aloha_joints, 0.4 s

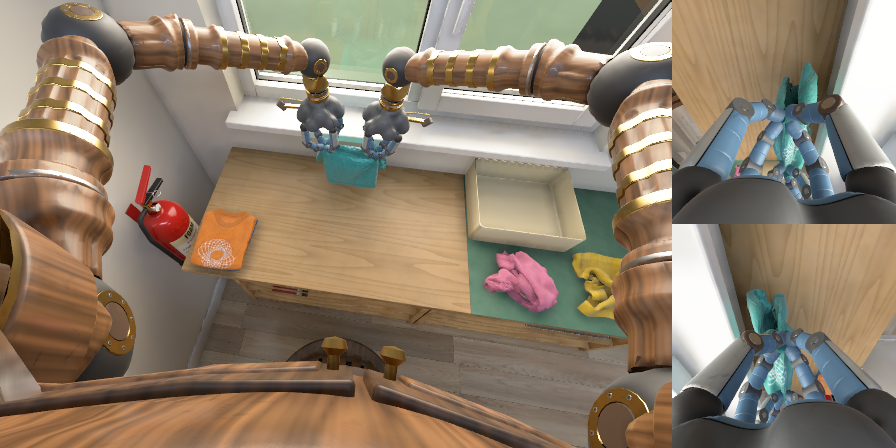R joints 19 88 -112 79 95 -64 -75, 750 -17 1080, 0 7 -100, -70 71 5, 1, tips 0 -6 178, 8 4 179, -2 15 178, -19 0 175. L joints 32 89 -113 85 94 -64 -84, 750 147 1080, -1 -7 -100, 72 70 -5, 11, tips 0 16 173, 12 0 171, 0 -14 172, -14 1 172. Torso joints 571. Base. Camera 105 11 1796, 46 7 -88, 15 -99 0
[0.556, 1.551, -1.965, 1.475, 1.635, -1.122, -1.469, 0.05, 0.000, 0.016, 0.173, 0.012, 0.000, 0.171, 0.000, -0.014, 0.172, -0.014, 0.001, 0.172, 0.326, 1.542, -1.959, 1.378, 1.651, -1.125, -1.315, 0.01, 0.000, -0.006, 0.178, 0.008, 0.004, 0.179, -0.002, 0.015, 0.178, -0.019, 0.000, 0.175, 0.571, 0.000, 0.000, 0.000]

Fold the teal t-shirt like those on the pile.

[0.542, 1.502, -1.986, 1.441, 1.578, -1.084, -1.464, 0.00, 0.000, 0.002, 0.164, -0.008, 0.000, 0.158, 0.000, 0.007, 0.158, 0.008, 0.000, 0.158, 0.315, 1.501, -1.986, 1.346, 1.607, -1.075, -1.316, 0.00, 0.000, 0.019, 0.160, -0.029, 0.000, 0.149, 0.000, -0.022, 0.151, 0.008, 0.000, 0.157, 0.568, 0.000, 0.000, 0.000]
